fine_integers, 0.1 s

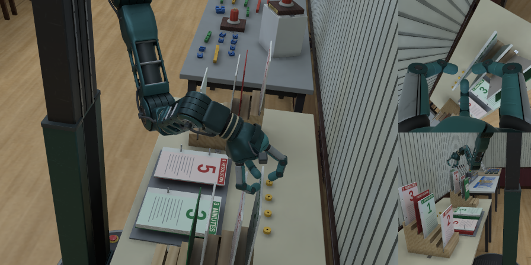R 494 -374 1165, 45 0 -89, -89 -2 -45, 30, tips 0 -23 136, 21 12 137, -20 12 136. Base. Camera 445 -1264 1900, -10 82 -57, 99 16 6
49420,-37432,116484,-19749,19426,-4700,3014,0,-2301,13649,2057,1188,13678,-2021,1167,13643,0,0,0

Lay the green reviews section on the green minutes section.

49247,-37311,114871,-19753,19433,-4688,3041,0,-2306,13648,2058,1219,13683,-2041,1209,13652,-9,0,3
